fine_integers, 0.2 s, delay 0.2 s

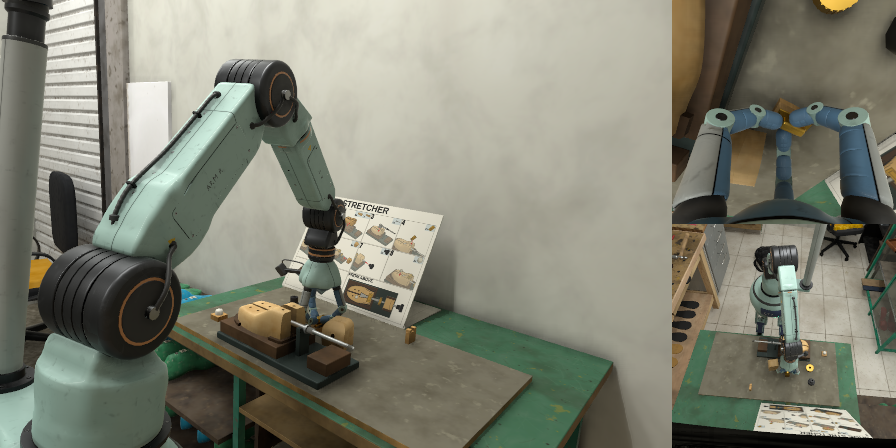R 489 130 32, -1 1 -100, 100 1 -1, 11, tips 0 -11 131, 14 8 132, -12 7 131. Base. Camera -269 -555 465, 75 64 -20, 66 -75 5
48885,12987,3248,-22039,-22241,-3,1093,0,-1083,13130,1372,754,13190,-1221,668,13118,0,0,0

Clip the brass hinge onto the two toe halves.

47749,12700,7840,-22040,-22238,1,0,0,-845,12988,902,516,12909,-834,557,12893,-2,-9,-1
